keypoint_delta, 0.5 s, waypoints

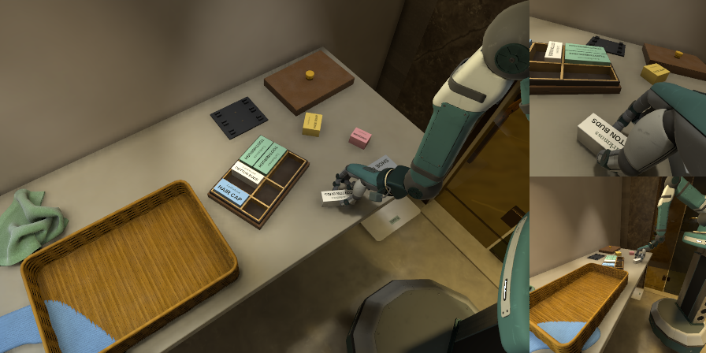R 197 851 498, -42 89 -15, -33 0 94, 16, tips 15 26 124, 15 69 125, 6 45 67. Base. Camera 1704, 0 84 55, 100 0 0

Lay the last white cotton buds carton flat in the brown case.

R507504499480494516492494489t501505499i501495499m500500500
